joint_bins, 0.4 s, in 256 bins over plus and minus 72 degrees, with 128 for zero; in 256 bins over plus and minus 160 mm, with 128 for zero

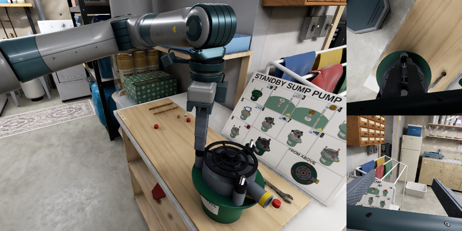R joints 46 75 8 142 -116 72 47, 520 -382 536, 98 19 -7, 18 -98 -3, 128. L joints 97 15 -85 102 -82 95 -141, 537 -20 206, 0 0 -100, 75 66 0, 12. Torso joints 660. Base. Camera 298 -293 491, 44 74 -50, 86 -52 -1

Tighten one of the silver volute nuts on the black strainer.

128 128 128 128 128 128 128 255 128 128 128 128 128 129 123 0 128 128 128 128
